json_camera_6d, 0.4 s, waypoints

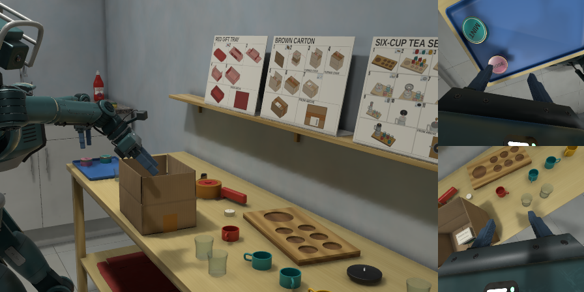R -186 60 1435, 65 71 25, 13 22 -97, 70. L -626 -8 2376, 5 98 18, -9 19 -98, 75. Base. Camera 616, 1 -98 -21
{"right": {"position": [-0.186, 0.060, 1.435], "rotation": [0.745, -0.666, -0.049, 0.131, 0.218, -0.967], "gripper": 0.070}, "left": {"position": [-0.626, -0.008, 2.376], "rotation": [0.995, -0.030, -0.096, -0.088, 0.185, -0.979], "gripper": 0.075}, "base": [0.000, 0.000, 0.000]}

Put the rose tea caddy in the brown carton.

{"right": {"position": [-0.186, 0.060, 1.435], "rotation": [0.745, -0.666, -0.049, 0.131, 0.217, -0.967], "gripper": 0.070}, "left": {"position": [-0.645, -0.002, 2.410], "rotation": [0.999, -0.023, -0.041, -0.036, 0.202, -0.979], "gripper": 0.075}, "base": [0.000, 0.000, 0.000]}
